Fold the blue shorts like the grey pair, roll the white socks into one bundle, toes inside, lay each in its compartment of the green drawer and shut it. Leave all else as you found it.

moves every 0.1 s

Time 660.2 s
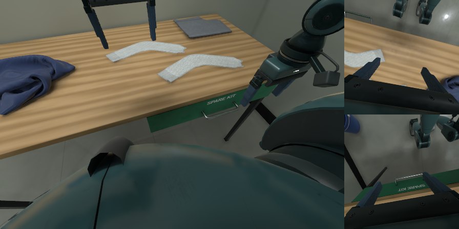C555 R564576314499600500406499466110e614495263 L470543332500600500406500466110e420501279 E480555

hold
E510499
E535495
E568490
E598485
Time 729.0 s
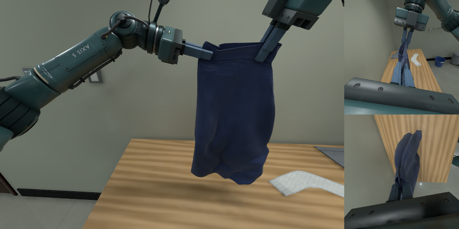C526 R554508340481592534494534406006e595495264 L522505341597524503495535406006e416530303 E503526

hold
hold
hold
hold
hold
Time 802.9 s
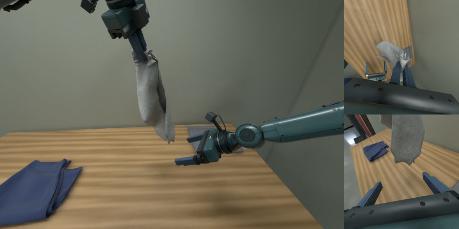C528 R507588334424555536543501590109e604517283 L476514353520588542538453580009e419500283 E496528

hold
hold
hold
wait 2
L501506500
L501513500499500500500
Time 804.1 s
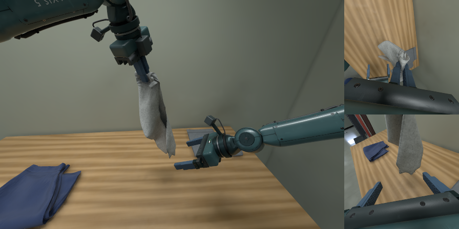C527 R507588334424555536543501590109e604517284 L477528352518591538539458582009e415504284 E495528

L503528498497500501500
L503528498497500501500
L503528498497499501500
L503526498497499501500
L504525498497500501500
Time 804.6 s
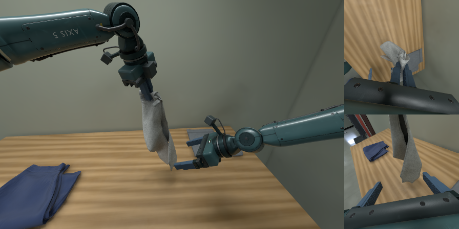C527 R507588334424555536543501590109e604517284 L478542351516593534540462584009e414509286 E495528

L505522497497500501500
L506520496497500502500
L508518496497500502500
L510517494497499501500
L514516492497499501500
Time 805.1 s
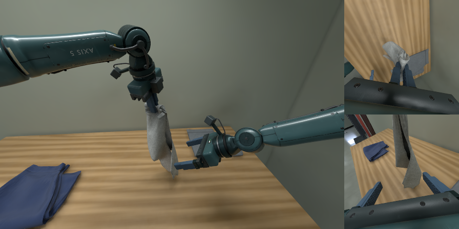C527 R507588334424555536543501590109e604517284 L483554348514595528540469586009e416512289 E495528

L516515490497500502500
L518514489497500502500
L520512489497500501500
L519509489497500500500
L518506490498500500500
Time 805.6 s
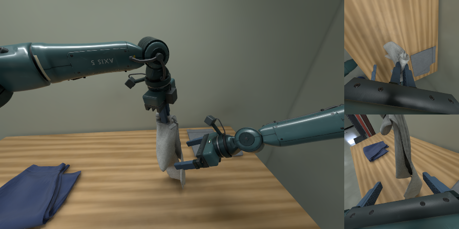C527 R507588334424555536543501590109e604517284 L492560343511597524541474587009e422513292 E495528

L517504491
L516502492
L516501492
L516500491
L516500491
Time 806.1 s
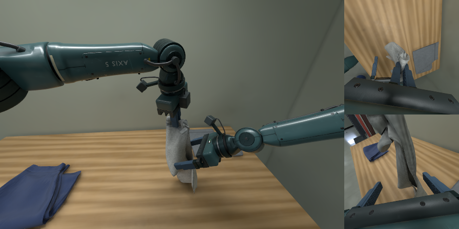C527 R507588334424555536543501590109e604517284 L501561338511597523542474587009e428512292 E495528

L515500492
L514501493
L513501493
L512500494
L511500494
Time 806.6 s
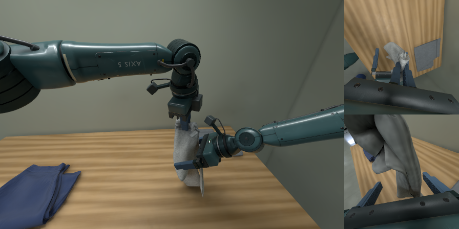C527 R507588334424555536543501590109e604517284 L508561334511597523542474587009e433512293 E495528

L509500495
L507500496
hold
L501500500
hold
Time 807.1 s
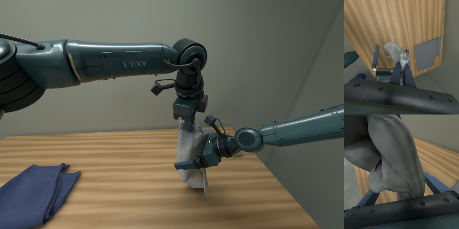C527 R507588334424555536543501590109e604517284 L511561333511597523541474587009e436511293 E495528

hold
hold
hold
hold
hold
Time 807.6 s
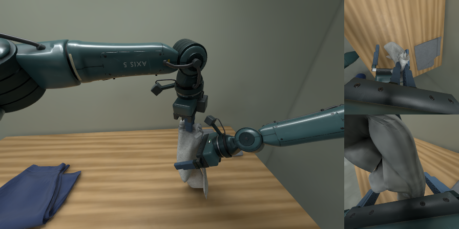C527 R507588334424555536543501590109e604517284 L511561333511597523542474587009e436511293 E495528

hold
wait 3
R500500500500500500489
hold
hold
hold
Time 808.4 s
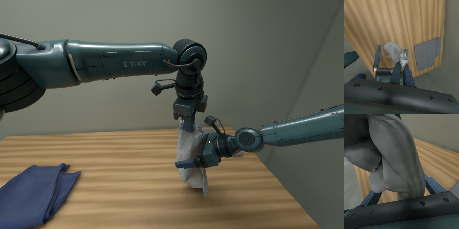C527 R507588334424555536543501590098e604517284 L511561333511597523542474587009e436511293 E495528

R500500500500500500489
L499500500
R500500500500500500486
L499499500
R500500500500500500486
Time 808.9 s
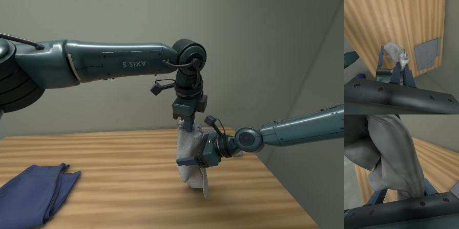C527 R507588334424555536543501590071e604517284 L511561333511597523542474587009e435511293 E495528

L499499501
R500500500500500500486
L498500501
R500500500500500500486
L499500500
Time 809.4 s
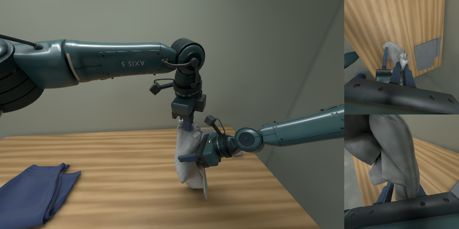C527 R507588334424555536543501590042e604517284 L510561334511597523542474587009e435511293 E495528

R500500500500500500486 L499499500
hold
R500500500500500500485 L499499501
L498499501
hold
